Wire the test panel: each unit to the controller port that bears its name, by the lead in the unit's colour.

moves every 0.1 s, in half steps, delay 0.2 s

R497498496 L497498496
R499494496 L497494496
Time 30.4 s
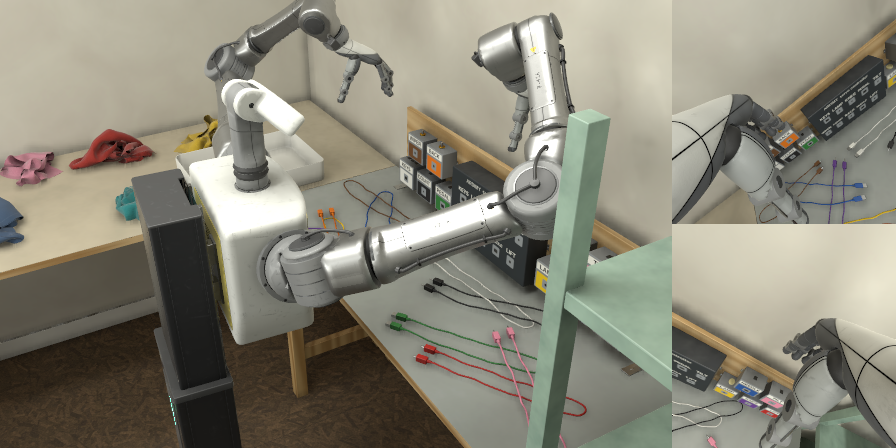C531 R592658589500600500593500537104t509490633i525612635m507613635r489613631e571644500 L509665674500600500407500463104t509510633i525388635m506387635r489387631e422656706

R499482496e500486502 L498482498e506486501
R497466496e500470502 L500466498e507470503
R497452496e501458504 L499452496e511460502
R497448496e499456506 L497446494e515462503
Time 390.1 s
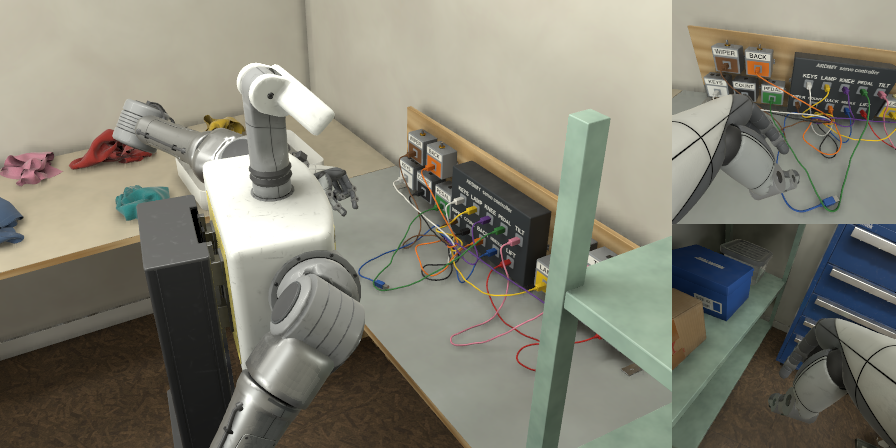C531 R541788412524596512543500410013t515530634i516571635m507547580r489543571e434728402 L498732651546577456431500428013t515470634i516429635m507453580r489457571e385660624

B500492498
hold
hold
hold
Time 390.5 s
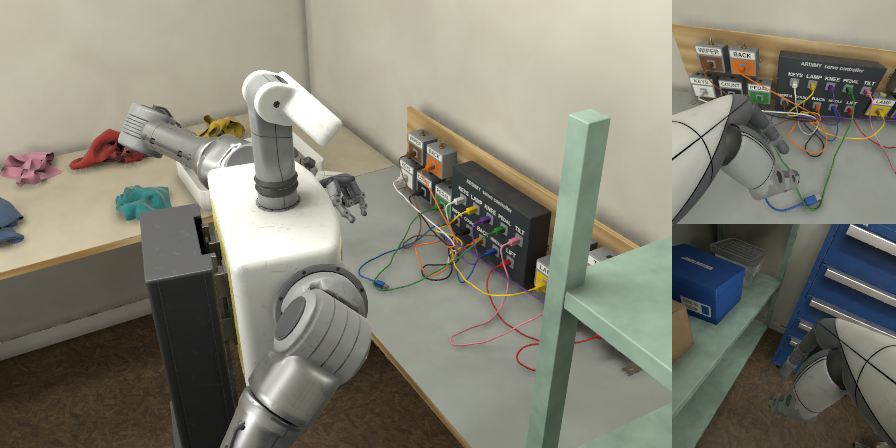C531 R541788406524596511542500409013t515530634i516571635m507547580r489543572e435728398 L501732645546577455430500428013t515470634i516429635m507453580r489457571e387660621

hold
hold
L505520491
L506544489500498500500
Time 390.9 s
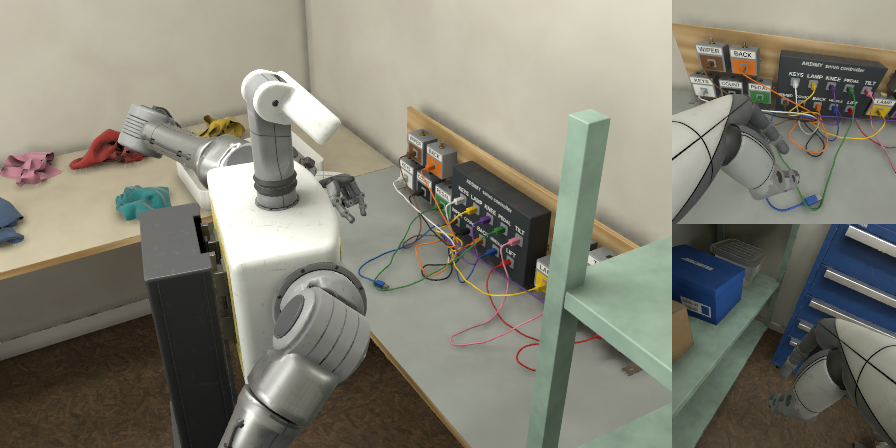C531 R541788407524596511542500409013t515530634i516571635m507547580r489543571e435728399 L501732646546577455430500428013t515470634i516429635m507453580r489457571e387660621

L508566486
L509580484500496500500
L509584482502494500500
L507582484502494502500
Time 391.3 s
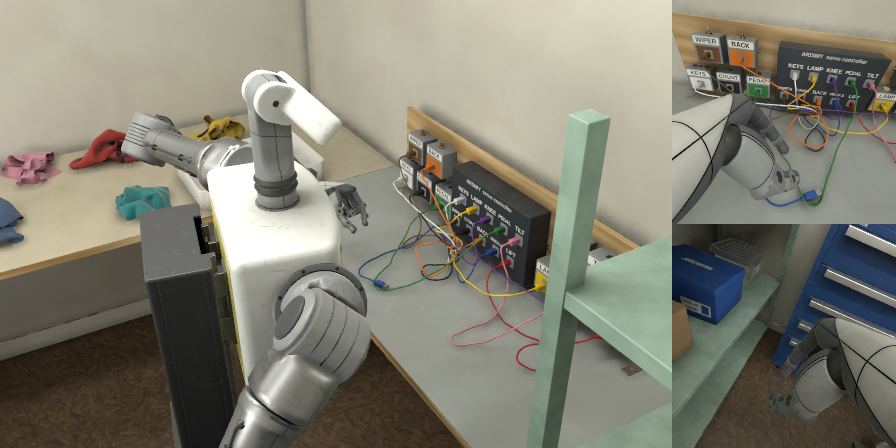C531 R541788407524596511542500409013t515530634i516571635m507547580r489543571e435728399 L502743644547576455431500428013t515470634i516429635m507453580r489457571e389671621

L506566487500496502500
L503548493500496502500
L501526496
hold
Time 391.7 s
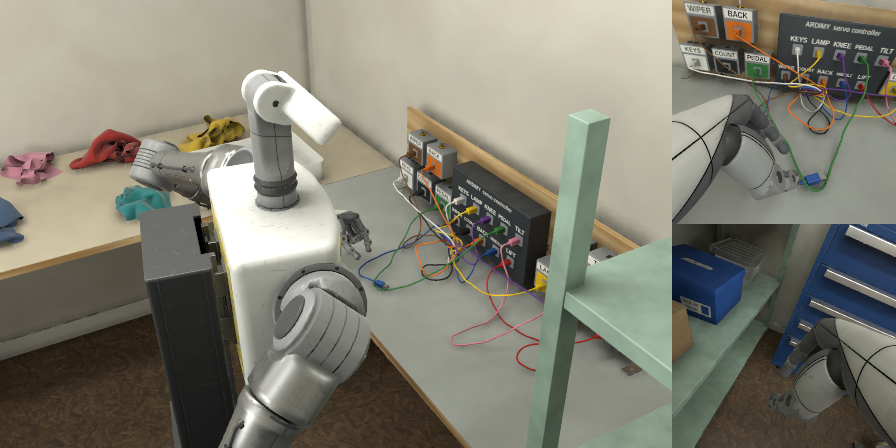C531 R541788407524596511542500409013t515530634i516571635m507547580r489543571e435728399 L504760641548576457434500425013t515470634i516429635m507453580r489457571e390684619

hold
hold
hold
hold
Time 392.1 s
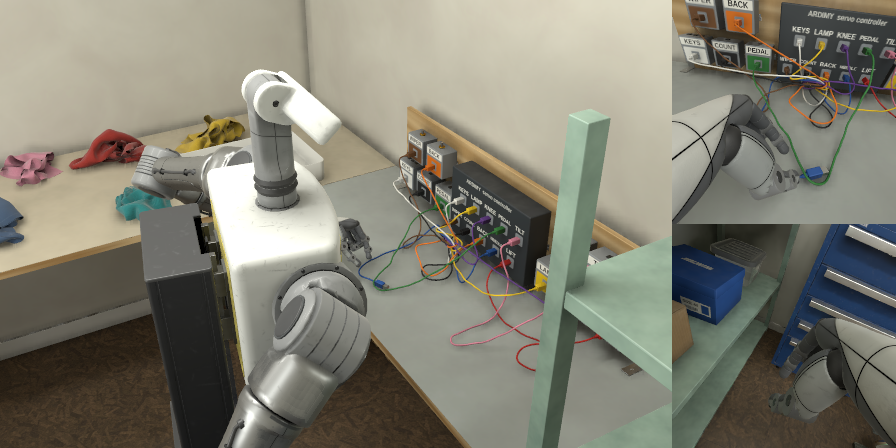C531 R541788407524596511542500409013t515530634i516571635m507547580r489543571e435728399 L504762641548577458434500425013t515470634i516429635m507453580r489457571e391684619

L500498500
hold
L500498500
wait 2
L518504487
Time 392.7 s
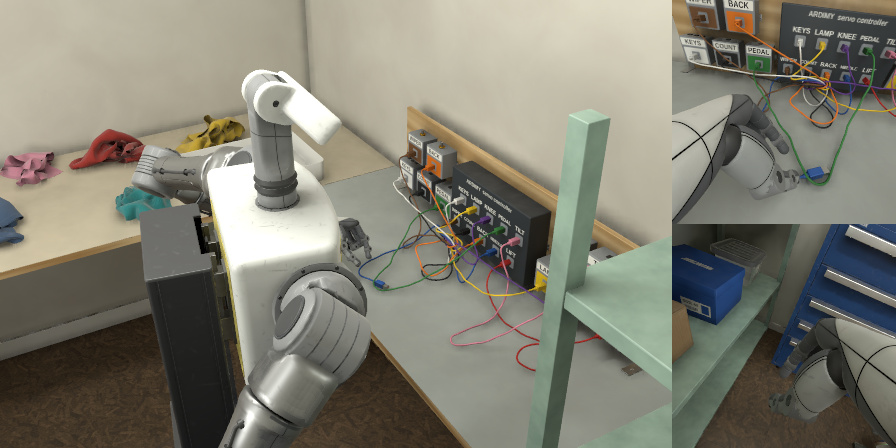C531 R541788407524596511542500409013t515530634i516571635m507547580r489543571e435728399 L504762641548577458434500425013t515470634i516429635m507453580r489457571e391684619

L534512474
L545520466
L545528466500500498500
L534534472
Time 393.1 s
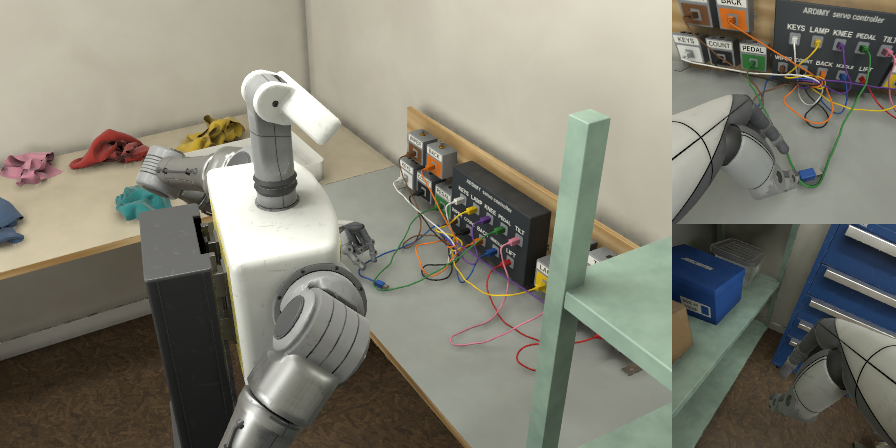C531 R541788407524596511542500409013t515530634i516571635m507547580r489543572e435728399 L509765637548577458434500424013t515470634i516429635m507453580r489457571e395686622

L521538482
L511532492
L502524498
L490516500
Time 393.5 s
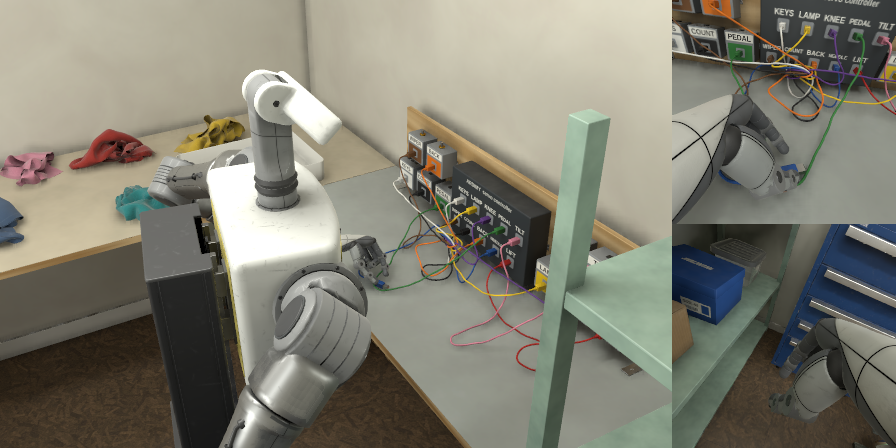C531 R541788407524596511542500409013t515530634i516571635m507547580r489543571e435728399 L515772633549576458434500425013t515470634i516429635m507453580r489457571e398695621

L482506503
L484502503
Lt500501501
Lt500496500i501506499r500500499
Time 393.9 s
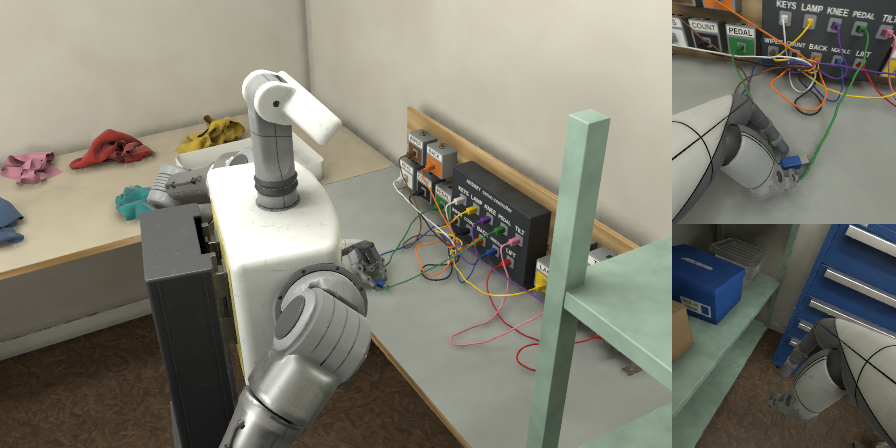C531 R541788406524596511542500409013t515530634i516571635m507547580r489543571e435728399 L512774634549576458434500425011t516468633i516429635m507453580r489457571e397697618

Lt501489497i502514496m500500497r500500497
Lt502479493i503522493
L498500502502496502500t503470487i505528487m500500496r500500497
L497498505t504468485i506530485m500500497r500500497
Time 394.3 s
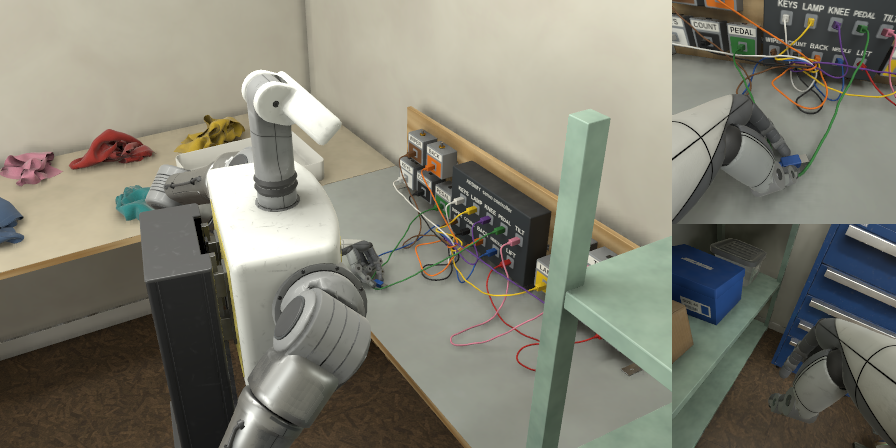C531 R541788407524596511542500409013t515530634i516571635m507547580r489543571e435728399 L512775634549576458434500424001t517463633i517437633m507453577r489457569e397697618

Lt504468485m500500497r500500497
L500500500500498500500t503468485i506530485m500500497r500499497
Lt503467485i506531484m500500497r500499497
Lt504467484m500500497r500499497
